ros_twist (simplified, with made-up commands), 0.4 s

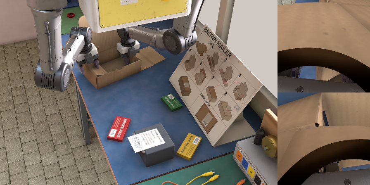R 401 -111 879, 0 0 -100, 15 -99 0, 5. L 347 92 934, 2 -10 -99, 16 -98 10, 60. Base. Camera -942 333 1916, 71 -26 -66, -35 -94 0

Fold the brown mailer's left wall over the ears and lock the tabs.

right_twist: {linear: {x: 0.000, y: 0.000, z: 0.000}, angular: {x: 0.00, y: 0.00, z: 0.00}}
right_gripper: {position: 0.000}
left_twist: {linear: {x: 0.001, y: -0.001, z: -0.021}, angular: {x: 0.18, y: 0.04, z: 0.01}}
left_gripper: {position: 0.060}
cmd_vel: {linear: {x: 0.000, y: 0.000}, angular: {z: 0.000}}
